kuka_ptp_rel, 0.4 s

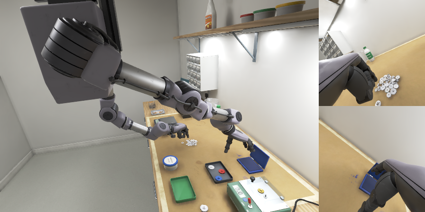R joints 50 -21 12 139 32 -139, 619 71 984, 0 0 -100, 100 0 0, 96, tips 15 -12 123, 26 105 124, 5 106 125, -16 106 122, -40 102 103. L joints -15 10 70 -106 -21 134, 428 337 943, 48 13 -87, -75 -44 -49, 0, tips 21 -44 80, 20 -47 124, 5 -44 75, -11 -40 66, -27 -38 60. Torso joints 726. Base. Camera 167 -636 1545, 9 93 -35, 99 -14 -10

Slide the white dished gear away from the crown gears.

R: PTP_REL {A1 0.00, A2 -0.02, A3 -0.03, A4 -0.04, A5 -0.01, A6 0.05}
L: PTP_REL {A1 2.68, A2 -0.38, A3 -5.80, A4 -8.46, A5 -0.83, A6 8.49}
